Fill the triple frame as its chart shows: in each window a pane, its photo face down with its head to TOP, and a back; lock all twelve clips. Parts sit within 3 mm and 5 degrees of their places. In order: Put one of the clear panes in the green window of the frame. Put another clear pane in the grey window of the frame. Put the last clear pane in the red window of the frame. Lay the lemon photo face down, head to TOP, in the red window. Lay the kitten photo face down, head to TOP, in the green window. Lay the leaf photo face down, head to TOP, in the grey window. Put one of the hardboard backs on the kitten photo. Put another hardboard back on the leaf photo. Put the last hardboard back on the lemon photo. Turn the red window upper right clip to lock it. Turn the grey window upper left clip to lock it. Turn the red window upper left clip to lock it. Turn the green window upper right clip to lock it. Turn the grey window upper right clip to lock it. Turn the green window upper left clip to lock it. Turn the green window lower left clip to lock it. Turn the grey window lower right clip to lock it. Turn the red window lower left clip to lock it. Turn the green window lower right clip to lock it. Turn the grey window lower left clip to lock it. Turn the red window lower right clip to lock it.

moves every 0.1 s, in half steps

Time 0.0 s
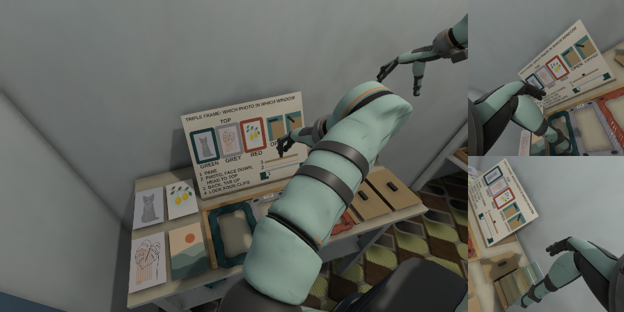C545 R604576394500600500438500579081t513490603i518589604m503590605e683570376 L528586337500600500562500421080t513510603i518411604m503410605e500565261

R500496497 L500498497
R501490496 L501490496e501494499
R503478494501500501500e500484497 L503476494501500501500e509472490
R505462491e503468494 L505462491e516452482
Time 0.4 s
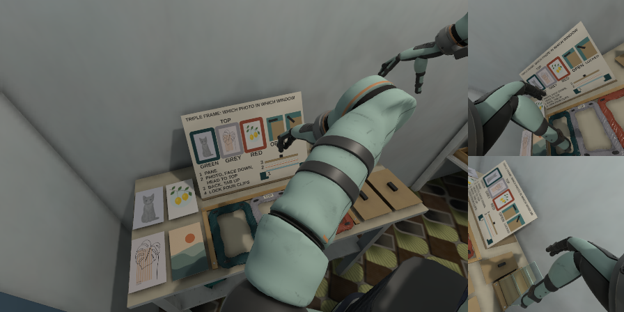C545 R604573394499600500438499579081t513490603i518589604m503590605e683568375 L528583337500600500562500421080t513510603i518411604m503410605e502562259

R505450491e501454490 L505452491e518444484
R504442493e498448490 L503442494e518442486
R500448497e497450492 L500448497e515446489
R497454500e500452492 L500454500e514450491
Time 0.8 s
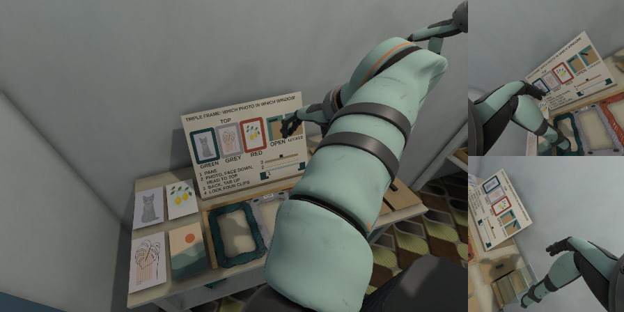C545 R605561392499600500438499579081t513490603i518589604m503590605e683557373 L529571336499600500562501421080t513510603i518411604m503410605e506548255

R499460501e502454491 L500460500e512456492
R500460500e502456491 L499462499e510458492
R500458497e500456492 L500458497e510456492
R500460497e501456493 L500460497e510458495
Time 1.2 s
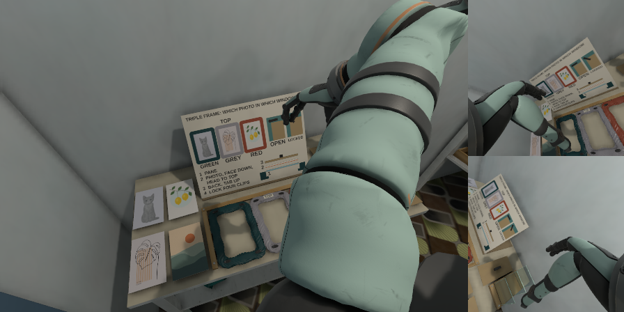C545 R605552393500600500438500579081t513490603i518589604m503590605e684547370 L529562336500600500562500421080t513510603i518411604m503410605e509538253

R500460497e500456492 L499460499e510458495
R499460499e498456493 L497460500e511458497
R499464501e498458493 L499464501e510460498
R497470503e500462494 L499472501e507464498
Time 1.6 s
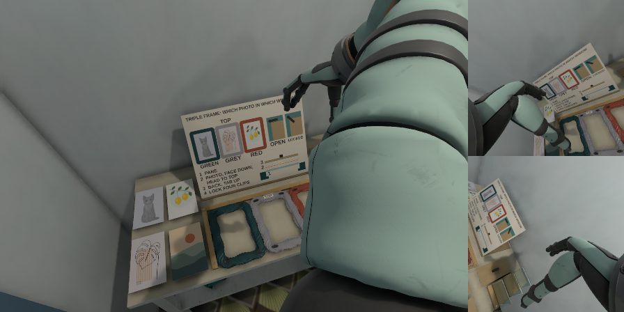C545 R605544393500600500438500579081t513490603i518589604m503590605e685537368 L529554337499600500562500421080t513510603i518411604m503410605e511528252

R499482501500500500500e500472497 L499484499e503474500
R499494499 L499494499e500490500
hold
R499498499 L499498499499500499500
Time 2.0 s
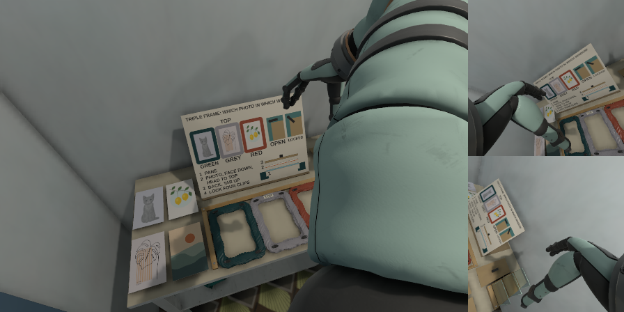C545 R604544394500600500438500579081t513490603i518589604m503590605e685533368 L528554337500600500562500421080t513510603i518411604m503410605e512525252

hold
hold
hold
L500500497499506501500
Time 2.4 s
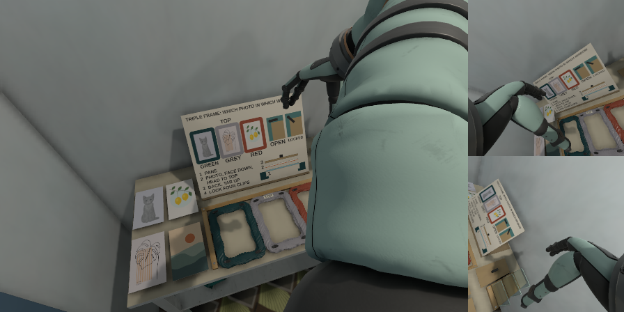C545 R604544394500600500438500579081t513490603i518589604m503590605e685533368 L528554337500600499561499421080t513510603i518411604m503410605e512525252

L494514500492516503500
L487530505485528505500e483538522
L479544508479540505500e474558528
L469560510476550505500e472572528
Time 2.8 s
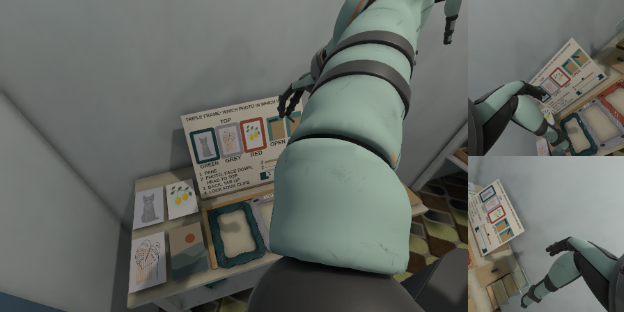C545 R604544394500600500438500579081t513490603i518589604m503590605e685533368 L524562339494599487540490409080t513510603i518411604m503410605e508532255

L461574505476560505500e467590524
L452586500476566503500e467602521
L442598493477570501500e472612513
L434612486482572499500e476624503
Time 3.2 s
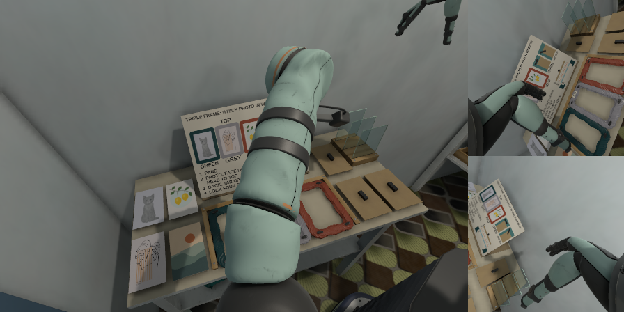C545 R604543394500600500438500579081t513490603i518589604m503590605e685534368 L512583338483595475491473404080t513510603i518411604m503410605e501554259

L431618478487572496500e484626494
L432628465491568495500e492628485
L433628455495562493500e500620473
L439626448498554493500e505608467
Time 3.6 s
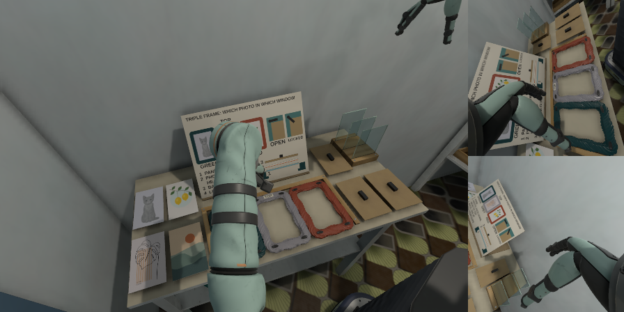C545 R604543394500600500438500579081t513490603i518589604m503590605e685533368 L497612331477595481445471422080t513510603i518411604m503410605e499581255

L449616446501546493500e511594467
L461598448503538494500e514576470
L472576453504528496500e513556474
L483550465503518497500e509536481
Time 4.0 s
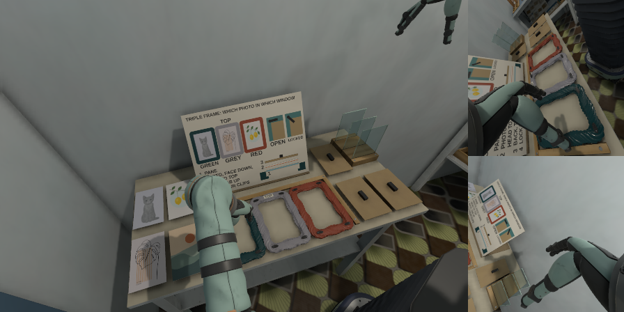C545 R604543394500600500438500579081t513490603i518589604m503590605e685533368 L489632320478597489425476438080t513510603i518411604m503410605e501599247

L492524482
L500506494500502500500
hold
hold
hold
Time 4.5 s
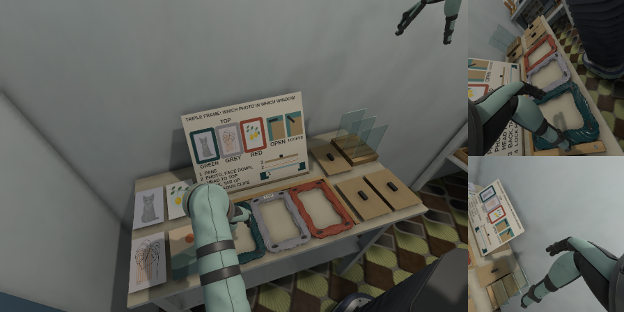C545 R604543394500600500438500579081t513490603i518589604m503590605e685533368 L488635319478597490424476440080t513510603i518411604m503410605e502601245

hold
hold
L503492497
hold
hold
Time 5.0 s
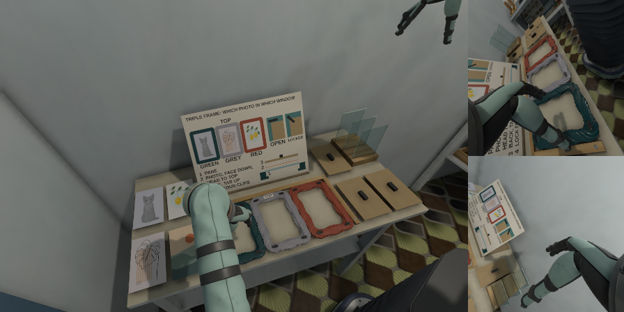C545 R604543394500600500438500579081t513490603i518589604m503590605e685533368 L488634319478597490424476440080t513510603i518411604m503410605e502601245

hold
B501503498
B504511492
B509521483
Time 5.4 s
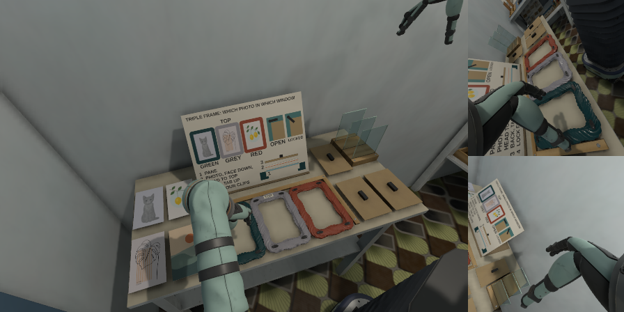C545 R605544394499600500440499580081t513490603i518589604m503590605e684533366 L487633321477597490423476441080t513510603i518411604m503410605e500601246

B514531475
B518541469
B521548463
B523553459
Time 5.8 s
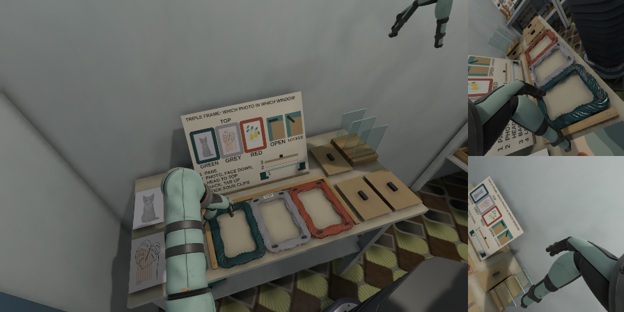C545 R597543390500600500448500585081t513490603i518589604m503590605e675533357 L473634330477597493417476450080t513510603i518411604m503410605e481601253

B525557456
B526558454
B526558454
B525556456
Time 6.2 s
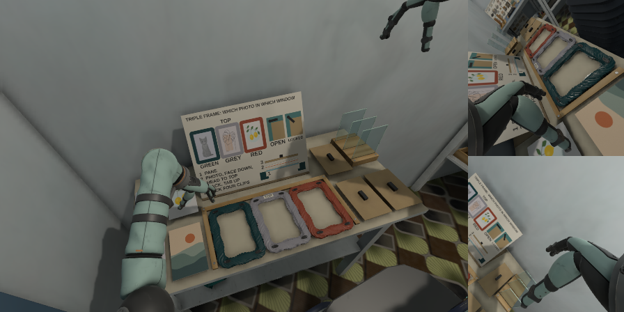C545 R589543387500600500461500592081t513490603i518589604m503590605e662533342 L458634345476597496411476462080t513510603i518411604m503410605e455601268

B523552460
B520546465
B516538470
B512528477
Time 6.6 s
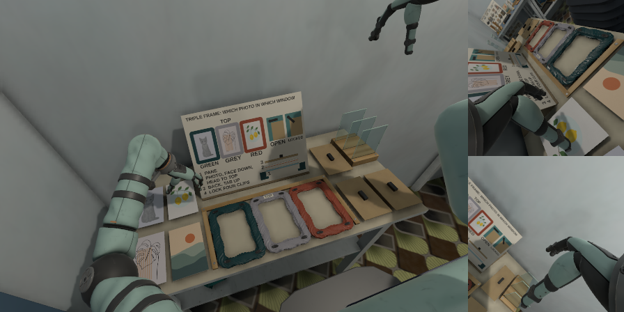C545 R581543385500600500470500595081t513490603i518589604m503590605e650534333 L447634357476597498407477471080t513510603i518411604m503410605e435601281

B508518486
B503508494
hold
R507498495500500500500
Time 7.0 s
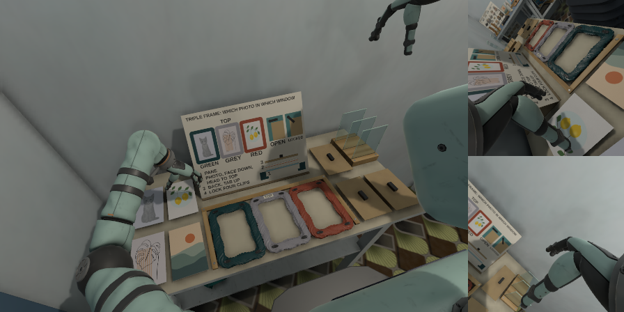C545 R582543385500600500472500596081t513490603i518589604m503590605e647534330 L447634359475597499407476473080t513510603i518411604m503410605e431601285

hold
hold
hold
hold
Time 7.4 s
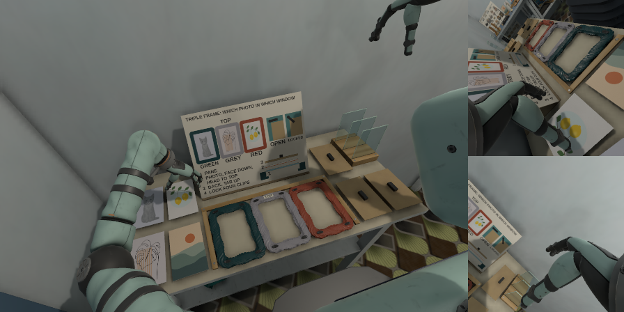C545 R581544385500600500472500596081t513490603i518589604m503590605e647533331 L446634359476597499407476473080t513510603i518411604m503410605e431601285

hold
hold
R503496497
hold
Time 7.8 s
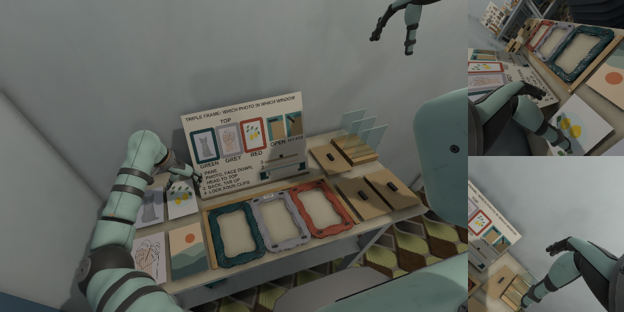C545 R582543385500600500472500596081t513490603i518589604m503590605e647533331 L446634359476597499407476473080t513510603i518411604m503410605e431601285

R497498497499500501500
R494500497499502507500
R488502495497504516500
R483502492491504524500e506508500
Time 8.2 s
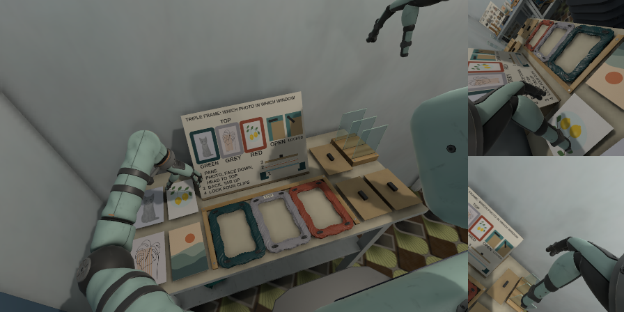C545 R579544384491600498474500596081t513490603i518589604m503590605e648534331 L446634359476597499407476473080t513510603i518411604m503410605e431601285

R476502491489506533500e510510498
R470500489485510543500e513516498
R464496486479512553500e517520496
R459490482472516561500e518520495
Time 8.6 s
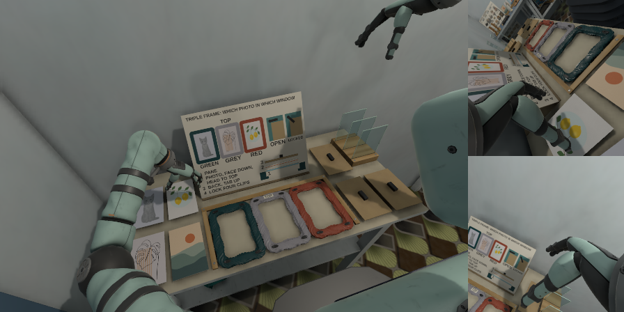C545 R571544382457589486481506598081t513490603i518589604m503590605e651537330 L446634359476597499407476473080t513510603i518411604m503410605e431601285

R458478481464520570500e521520492
R459464479454524580500e522524490
R466448480443526589500e523522486
R477434487432528595500
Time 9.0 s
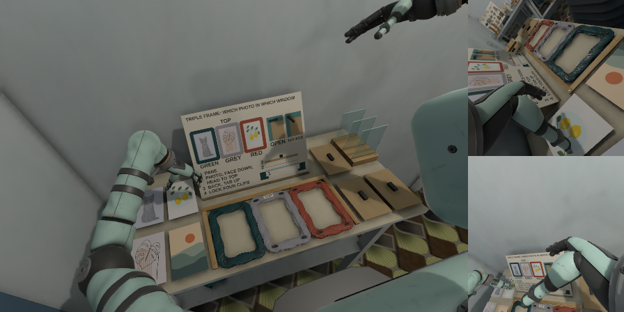C545 R561534378412539474487534593081t513490603i518589604m503590605e656542327 L446634359476597499407476473080t513510603i518411604m503410605e431601285

R493420496421530599500
R512412508410530605500
R521404519401524612500
R520398526395510618500
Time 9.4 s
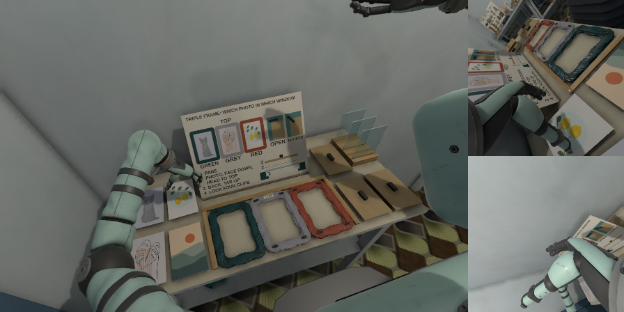C545 R563511381413450497458570558081t513490603i518589604m503590605e661547323 L447634359476597499407476473080t513510603i518411604m503410605e431601285

R522404539391498626500
R538430559387494627500
R565468580382492628500
R584514592377492626500
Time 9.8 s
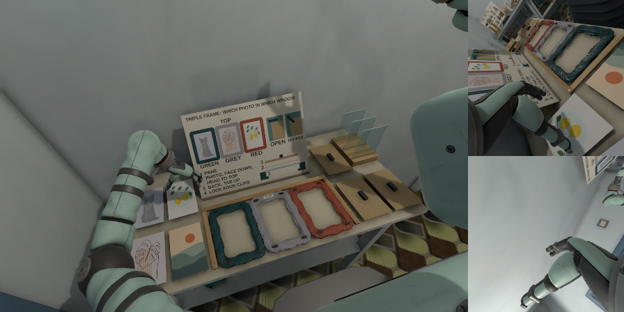C545 R576499398482422561404526505081t513490603i518589604m503590605e659556330 L446634359476597499407476473080t513510603i518411604m503410605e431601285

R594562593376494622500
R592604583377496618500
R584634565381500611500e493578510
R571654540386504602500e493580505
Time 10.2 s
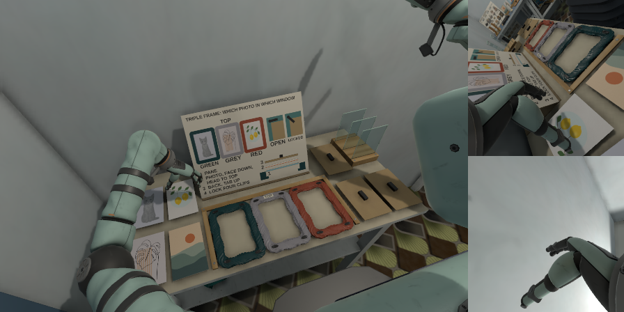C545 R596527417516506599416448517081t513490603i518589604m503590605e658572332 L446634359476597499407476473080t513510603i518411604m503410605e431601285

R559668518390510589500e497574497
R545680501396516570500e500560492
R532680483402520551500e501548490
R527666468410522537500e502536489
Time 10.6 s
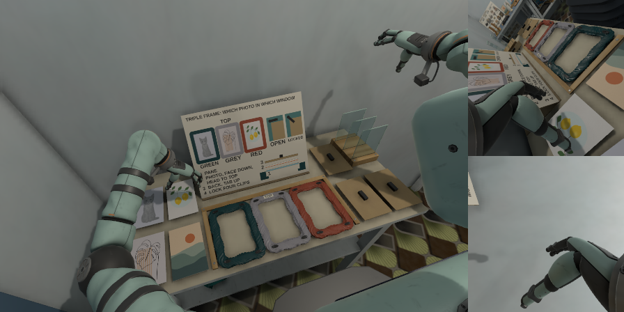C545 R605569415505577563451447569081t513490603i518589604m503590605e659586330 L447634359476597499407476473080t513510603i518411604m503410605e431601285

R523644456421522525500e502530489
R522618449433520517500e501524490
R517594451444518511500e500520492
R515572457455514508500e500516494
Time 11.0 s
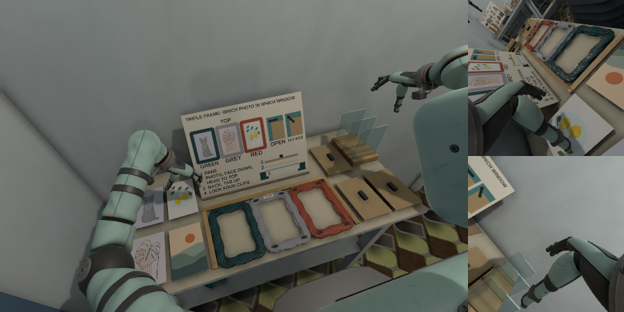C545 R609594404499598521468480592081t513490603i518589604m503590605e660592326 L446634359476597499407476473080t513510603i518411604m503410605e431601285

R511550464465510506500e498512496
R507532474476508503500e497508500
R503514484487504499500e499502501
R501504493
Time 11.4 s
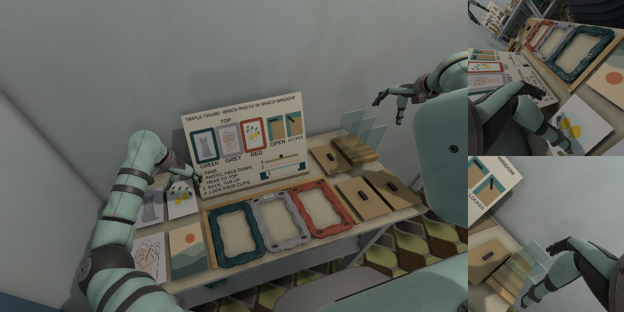C545 R610601399498600506472494596081t513490603i518589604m503590605e661594325 L447634359476597499407476473080t513510603i518411604m503410605e431601285

hold
hold
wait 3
R500494494
hold
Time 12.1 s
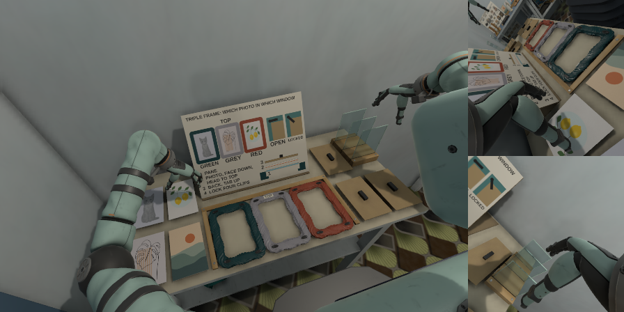C545 R610601399498600506472494596081t513490603i518589604m503590605e661594325 L446634359476597499407476473080t513510603i518411604m503410605e431601285

hold
hold
R500508503t500505501i500495501m500494500 L500508500t500495501i500505501m500506500
R503524508t500511501i500489501m500489500 L500520503503500500500t500489501i500511501m500511500
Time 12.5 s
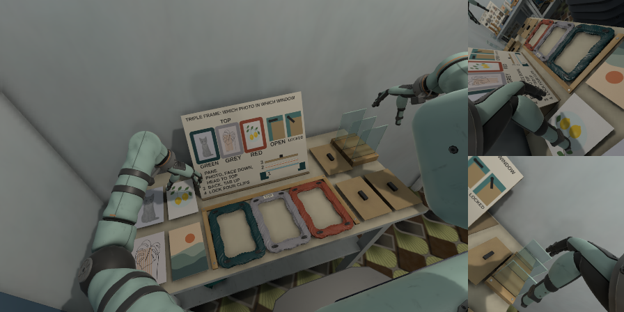C545 R611602399498600506472494596081t513492604i518586605m503587605e661594325 L446636359476597499407476473080t513508604i518414605m503413605e432601285

R506544517t500511501i500488501m500488500 L503536506506498503500i500512501m500512500
R508554524499500499500t500513500i500488500m500488500 L502548507506498503500t500487500i500512500m500512500
R508546518t500512500i500489500m500488500 L502540507506498503500t500488500i500511500m500512500
R505530510t500512500i500489500m500488500 L502526504t500488500i500511500m500512500
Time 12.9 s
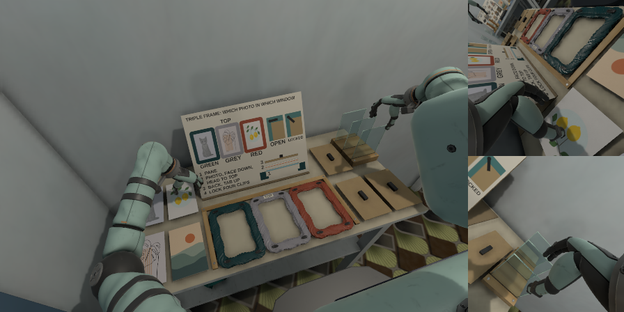C545 R612613404499600505472495596052t513507605i518571606m503572605e658601324 L447645361474597502408476470052t513493605i518429606m504428605e434607284

R502512504t500513500i500489500m500488500 L503510500t500487500i500511500m500512500
Rt500512500i500488500m500488500 Lt500488500i500511500m500512500
Rt500502500i500498500m500499500 Lt500490500i500505500m500505500
Rt501514497i500491498m500495499 Lt500497500i500506500m500505500
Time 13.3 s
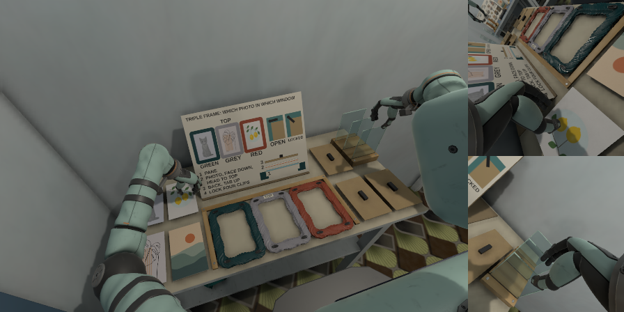C545 R612614404499600505472495596032t513517605i518561606m503562605e658602324 L447646361474596503408476470028t513480605i518440606m504440605e435608284

R500498497t500502500i500497500m500497500 Lt500497500m500504500
Rt500503500m500495500 Lt500497499i500505499m500503499
Rt500509498i500493499m500496499 Lt501485496i500511497m500506498
Rt500499500i501500500m500499500 Lt500497499i500503499m500501499
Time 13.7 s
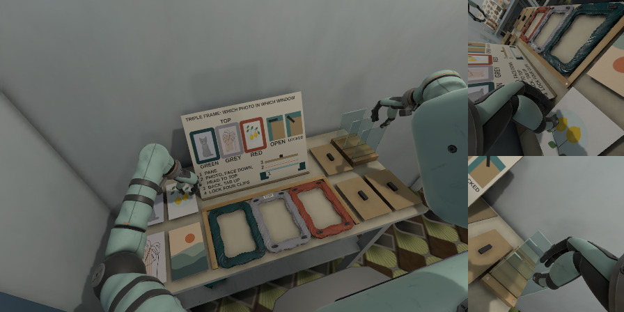C545 R612614404499600505472495596018t513525603i518554605m504557605e658602324 L447646361474596503408476470014t513473603i518448604m504445604e435608284

Ri500501500 Lt501490497i500506498m500503499
Lt499506502i500495502m500498501
hold
R497504494500502500500 Lt499507502
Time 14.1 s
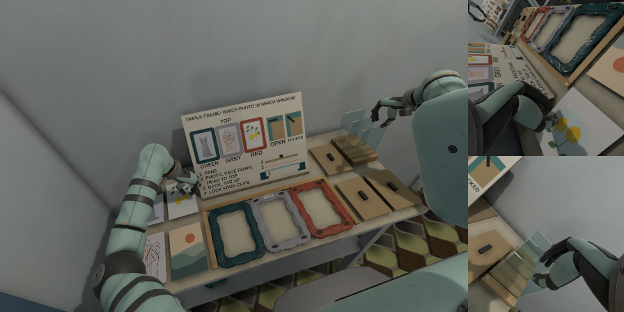C545 R612615404499600505472495596024t513521604i518557605m504558605e658602324 L447646361474596503408476470018t513475604i518445605m504444605e435608284

R494514492
R495522493e490520496
R498526496e490522496
R500520497e493516496
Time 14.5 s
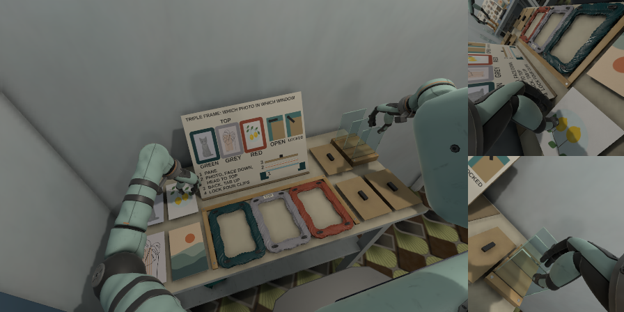C545 R612620403499600505473495596024t513521604i518557605m504558605e657605323 L447646361474596503408476470021t512477604i518444606m504443605e435608284

R500514497
R500506497
R500500497
hold
Rt500501500i500497500m500497500
Rt500504500i500495500m500495500
